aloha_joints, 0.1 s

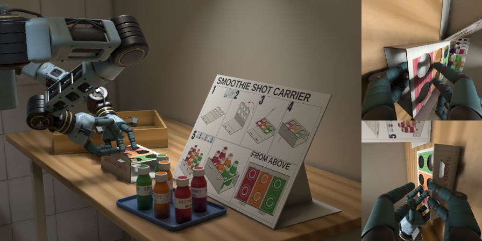R joints 90 -5 -130 121 -157 103 140, 384 15 95, 88 3 -47, -47 -2 -88, 25, tips 19 -20 131, 19 20 131, -19 21 131, -19 -20 131. L joints 62 52 -94 96 -53 36 -80, 439 65 39, 3 -80 -60, 0 -60 80, 47, tips 18 31 131, 19 -32 131, -19 -32 131, -19 31 131. Torso joints 804. Base. Camera -201 -1397 471, 48 85 -21, 87 -49 -3
[1.076, 0.904, -1.640, 1.680, -0.916, 0.621, -1.397, 0.42, 0.018, 0.031, 0.131, 0.019, -0.032, 0.131, -0.019, -0.032, 0.131, -0.019, 0.031, 0.131, 1.572, -0.084, -2.267, 2.115, -2.733, 1.795, 2.437, 0.22, 0.019, -0.020, 0.131, 0.019, 0.020, 0.131, -0.019, 0.021, 0.131, -0.019, -0.020, 0.131, 0.804, 0.000, 0.000, 0.000]

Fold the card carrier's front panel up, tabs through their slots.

[1.104, 0.940, -1.644, 1.731, -0.934, 0.627, -1.341, 0.58, 0.018, 0.031, 0.131, 0.019, -0.050, 0.131, -0.019, -0.057, 0.130, -0.019, 0.030, 0.131, 1.639, -0.060, -2.220, 2.203, -2.632, 1.761, 2.442, 0.46, 0.019, -0.020, 0.131, 0.019, 0.047, 0.133, -0.019, 0.049, 0.133, -0.019, -0.020, 0.131, 0.802, 0.000, 0.000, 0.000]
